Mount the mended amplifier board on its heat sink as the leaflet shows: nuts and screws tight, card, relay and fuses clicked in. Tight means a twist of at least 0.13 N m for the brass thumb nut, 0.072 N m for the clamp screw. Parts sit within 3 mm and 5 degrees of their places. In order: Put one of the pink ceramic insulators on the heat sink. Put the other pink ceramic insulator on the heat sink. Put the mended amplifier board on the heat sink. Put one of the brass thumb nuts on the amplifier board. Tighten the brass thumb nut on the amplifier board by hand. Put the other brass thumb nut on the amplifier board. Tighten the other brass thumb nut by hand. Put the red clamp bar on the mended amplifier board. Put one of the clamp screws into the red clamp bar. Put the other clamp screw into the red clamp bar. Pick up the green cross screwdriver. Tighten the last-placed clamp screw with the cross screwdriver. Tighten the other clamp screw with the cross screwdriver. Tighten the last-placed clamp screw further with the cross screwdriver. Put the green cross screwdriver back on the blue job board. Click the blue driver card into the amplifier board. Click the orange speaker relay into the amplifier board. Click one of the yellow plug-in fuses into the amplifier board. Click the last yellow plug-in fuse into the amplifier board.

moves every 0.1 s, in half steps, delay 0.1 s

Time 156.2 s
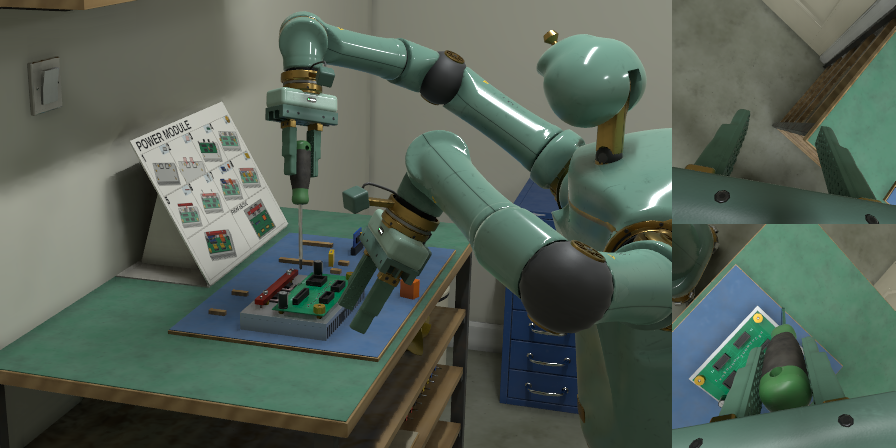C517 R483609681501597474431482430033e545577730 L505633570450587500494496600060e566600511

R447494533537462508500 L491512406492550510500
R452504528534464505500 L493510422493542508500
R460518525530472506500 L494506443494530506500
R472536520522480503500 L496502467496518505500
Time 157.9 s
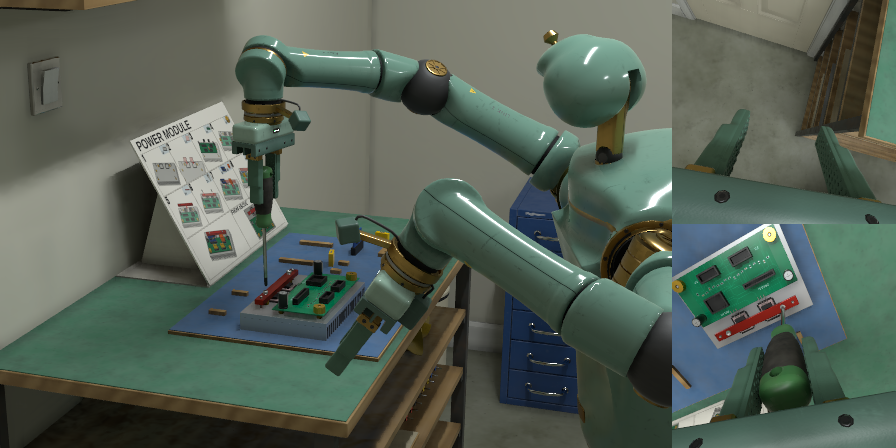C517 R472623687500600500447500415033e538580715 L503635554447584512523501597060e585610502

R502508501
R502508501500510500500
R500506500500548500500
R501500498500590500500
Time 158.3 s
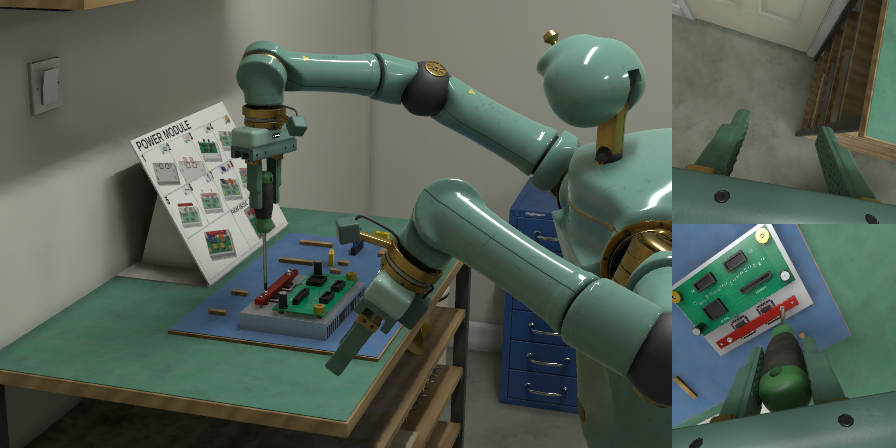C517 R472625687500600500433500426033e538581716 L503635554447584512523501597060e585610502

R501500498500612500500
R501500498498614499500
R500500500498614499500
R502500501500616500500
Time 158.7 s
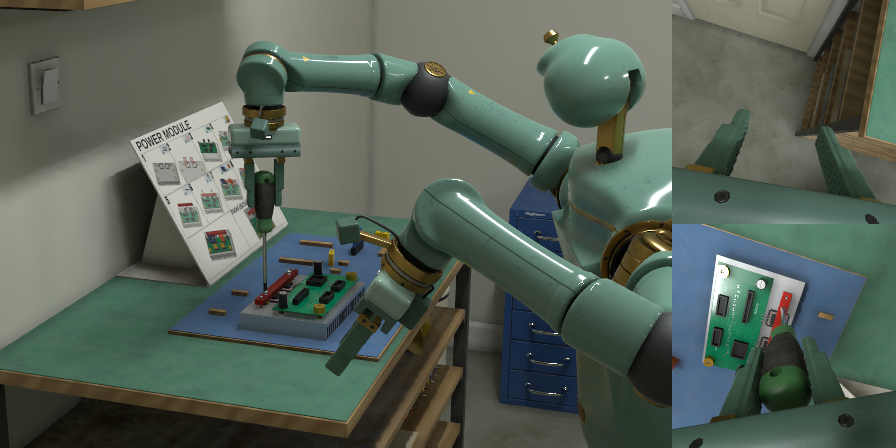C517 R472625687499600500400499499033e538581716 L503635554447584512523501597060e585610502

R502500501500618500500
R501500503500618500500
R501500503498616499500
R501500503500616500500
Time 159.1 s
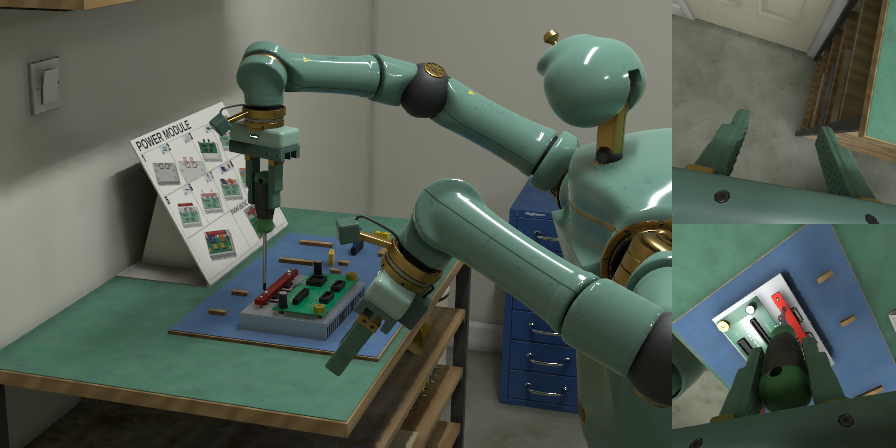C517 R472625687499600501443499582033e537582716 L503635554447584512523501597060e585610502

R501500503500616500500
R501500503501616498500
R499502502501616498500
R500500500500616500500
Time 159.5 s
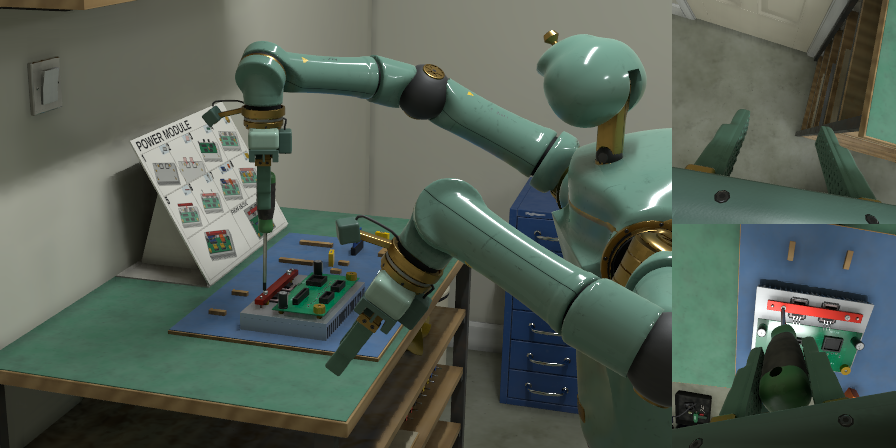C517 R472625688501600501525498597033e537583716 L503635554447584512523501597060e585610502

R500498500499616502500
R500498500499616502500
R500498500502616501500
R501498498500616500500
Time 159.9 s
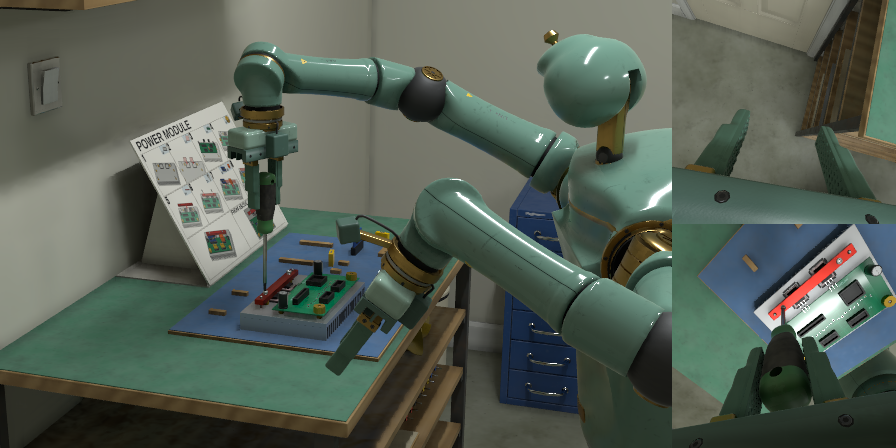C517 R472625688501600501590498545033e536583716 L503635554447584512523501597060e585610502

R501498498500616500500
R500498500500614500500
R503498499500614500500
R503498499500616500500
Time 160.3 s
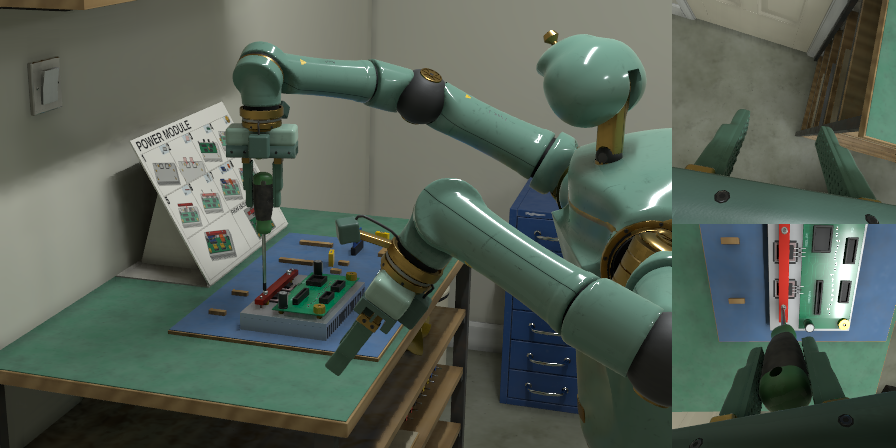C517 R472625687501600501596499473033e536584716 L503635554447584512523501597060e585610502

R502498501500616500500
R502500501500616500500
R504500501498616499500
R504498501498608499500
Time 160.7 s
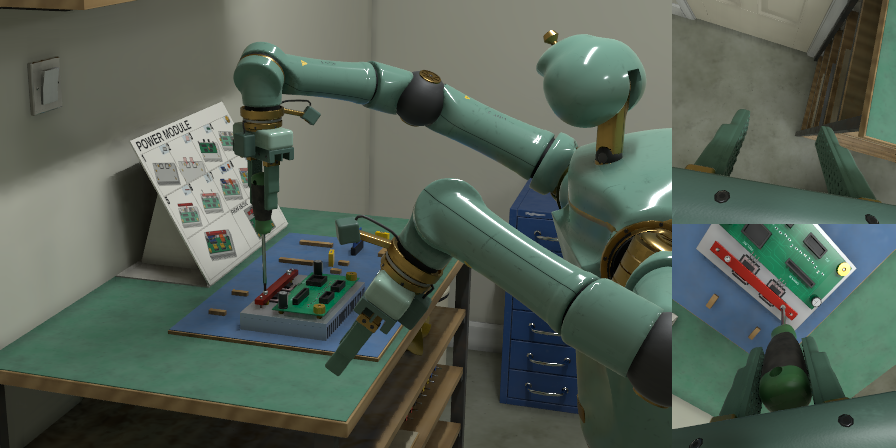C517 R472625687501600500543500410033e536585717 L503635554447584512523501597060e585610502

R502498501498568499500
hold
R503500499500504500500
hold
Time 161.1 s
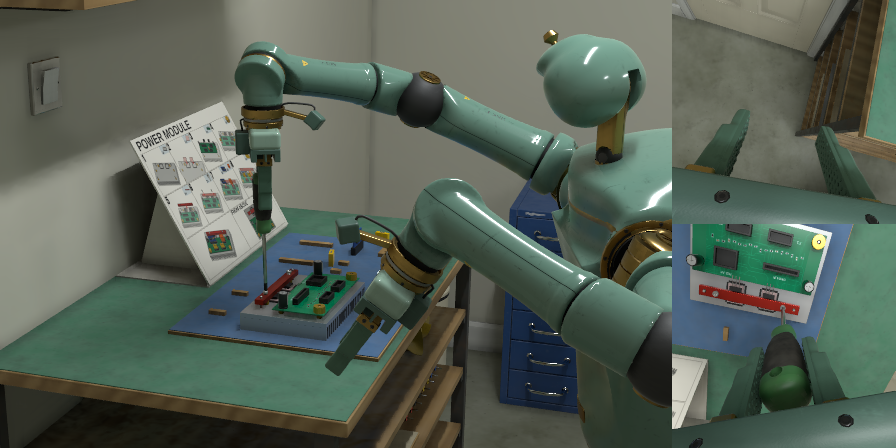C517 R472625687500600500513500401033e536586718 L503635554447584512523501597060e585610502

R502500501498500499500
R502498501
R502490501500492500500
R502480501500478500500
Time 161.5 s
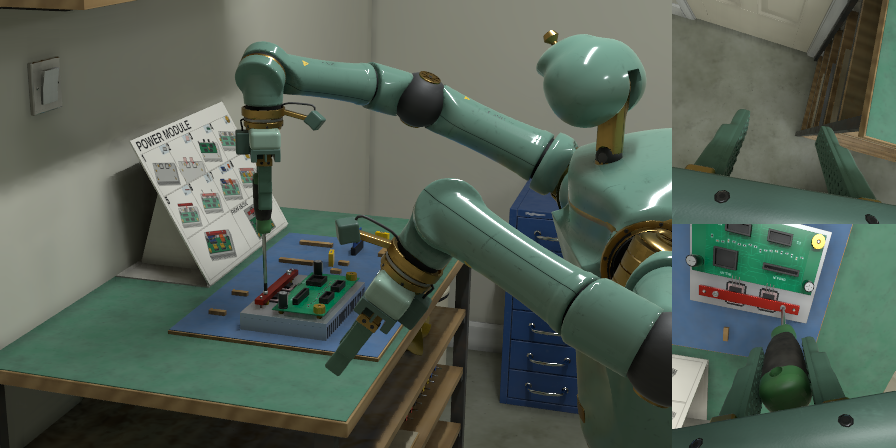C517 R472625688500600500516500401033e536585718 L503635554447584512523501597060e585610502

R502482501499442502500
R501492498499404502500
R500498500500386500500
R500498500502382501500
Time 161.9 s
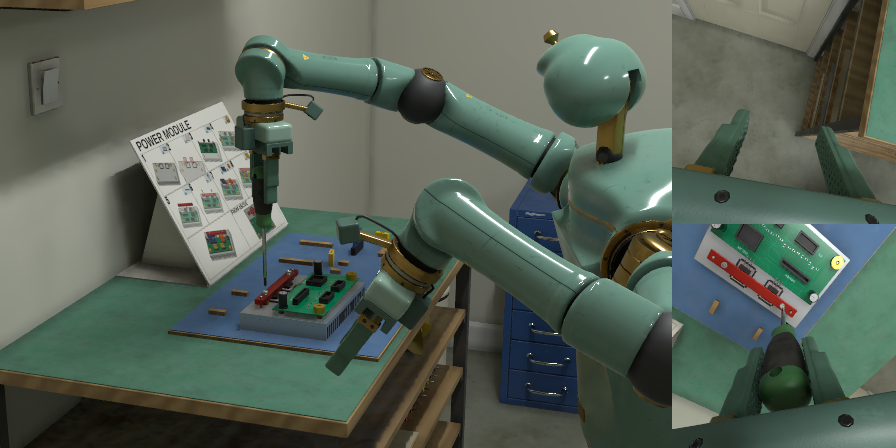C517 R472623688501600499576499435033e536584716 L503635554447584512523501597060e585610502

R500498500501382503500
R500498500499380502500
R500498500500382500500
R502500501502382501500
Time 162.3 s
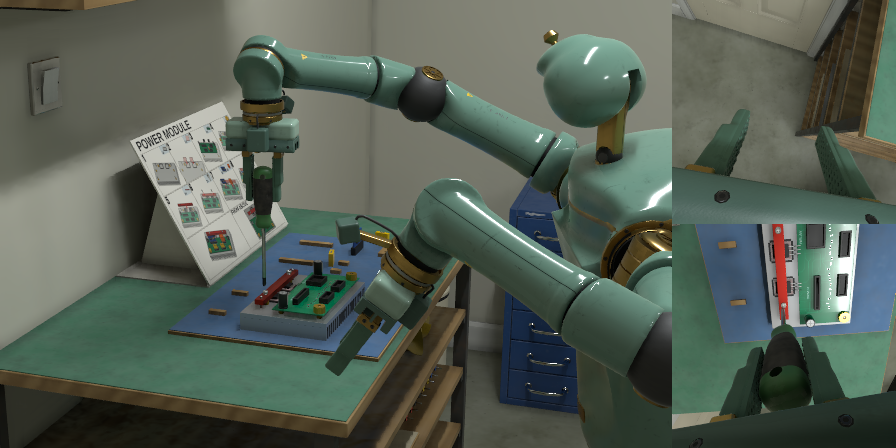C517 R472623688501600500600499507033e536583715 L503635554447584512523501597060e585610502

R502500501500380500500
R501498503500380500500
R499498502499380502500
R500498500499382502500
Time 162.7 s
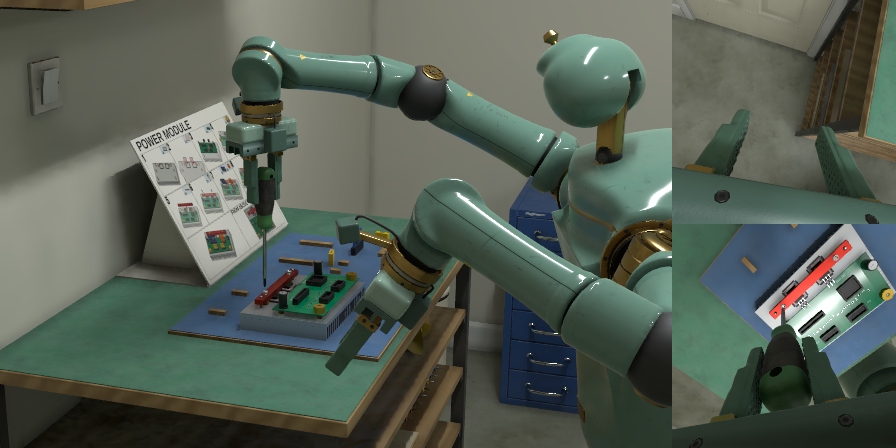C517 R472623688501600501558499581033e537582714 L503635554447584512523501597060e585610502

R502498501500380500500
R503500499500380500500
R503500497500380500500
R503498499499382502500
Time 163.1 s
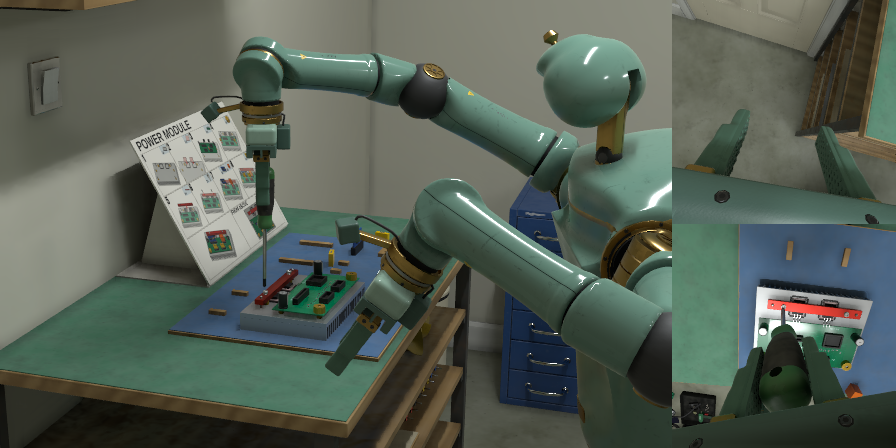C517 R472623687501600501475499597033e537581714 L503635554447584512523501597060e585610502

R501498498499380502500
R501498498500380500500
R503500499502382501500
R503498499499380502500
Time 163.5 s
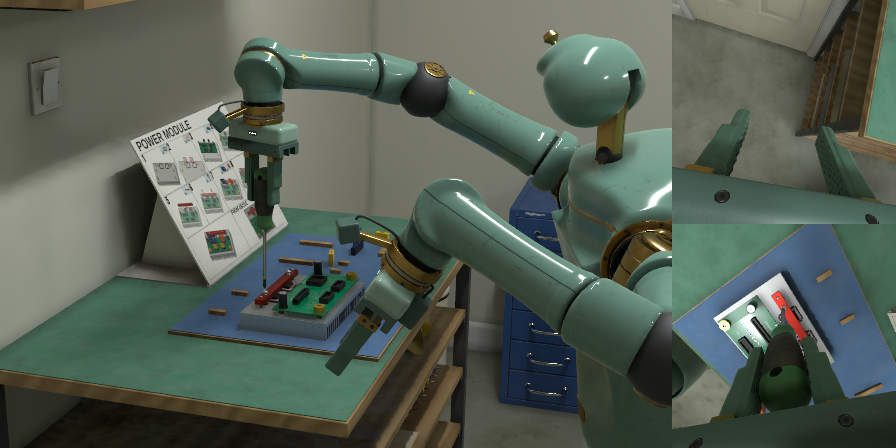C517 R472623687500600502409499542033e538581715 L503635554447584512523501597060e585610502

R503498499500380500500
R502500501500390500500
R503506499500432500500
R502512501
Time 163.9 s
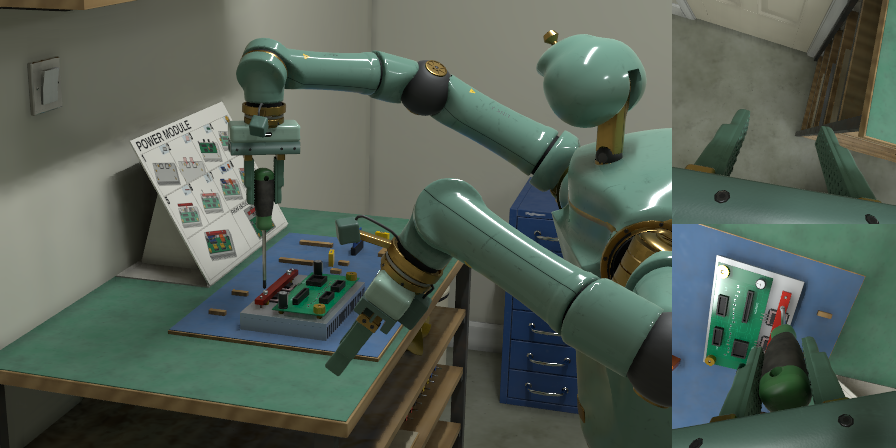C517 R472624687499600501404499470033e538580716 L503635554447584512523501597060e585610502

hold
R502502501
hold
hold
R502502501500508500500
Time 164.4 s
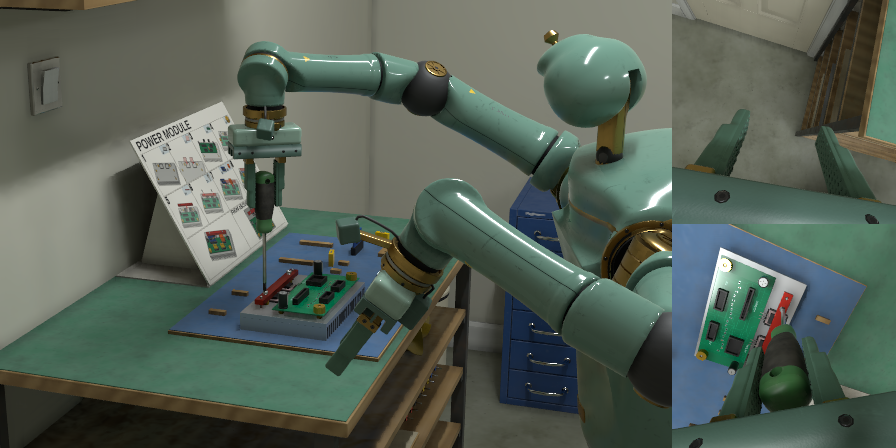C517 R472625687499600501405499470033e538581716 L503635554447584512523501597060e585610502

R502502501500520500500
R500502500501558498500
R500502500501596498500
R500502500501616498500
